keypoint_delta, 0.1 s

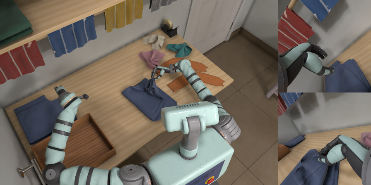R 105 1153 893, -64 41 -65, -71 -1 70, 3, tips 11 25 105, 18 39 104, 4 43 106. L -366 980 640, -22 94 26, 62 34 -71, 40, tips 12 -13 105, 18 -65 105, 3 -66 105. Base. Camera 2052, 1 83 56, 100 -2 0

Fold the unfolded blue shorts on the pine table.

R510517511495495502501495496t506537482i496478486m500486492 L500500500503501497497498503t500500500i500500500m500500500 B500500500
